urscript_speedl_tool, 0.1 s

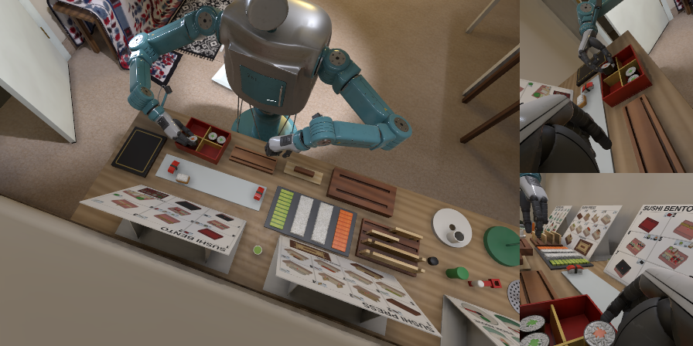R -202 901 509, 63 78 1, 30 -24 -92, 17, tips 15 25 124, 15 71 125, 6 43 71. L 116 832 416, 0 100 0, 100 0 -6, 23, tips 15 -21 124, 15 -74 125, 6 -43 74. Base. Camera 969, 6 92 38, 100 -7 0

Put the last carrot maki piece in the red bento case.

speedl(in_tool([-0.039, -0.018, 0.057, 0.00, 0.00, 0.00]), a=5) # right
rq_move(217) # right
set_thumb([0.000, 0.000, 0.000]) # right
set_index([0.000, 0.000, 0.000]) # right
set_middle([0.000, 0.000, 0.000]) # right
speedl(in_tool([0.000, 0.000, 0.000, 0.00, 0.00, 0.00]), a=5) # left
rq_move(195) # left
set_thumb([0.000, 0.000, 0.000]) # left
set_index([0.000, 0.000, 0.000]) # left
set_middle([0.000, 0.000, 0.000]) # left
set_base([0.000, 0.000, 0.00])
